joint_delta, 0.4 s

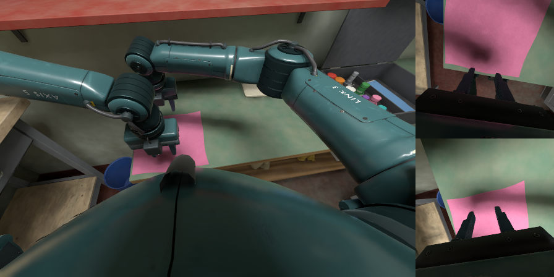R joints 85 -2 -88 72 71 -87 -106, 511 84 87, 24 -1 -97, 0 -100 1, 45. L joints 105 31 -110 129 -93 73 -83, 331 83 88, 10 0 -100, 0 -100 0, 45. Torso joints 364. Base. Head -8 55. Camera 101 -10 459, 57 -8 -82, -14 -99 0

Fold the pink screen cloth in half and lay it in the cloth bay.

R452486482443484541466500 L437482458459432468501500 B500500500 E500500
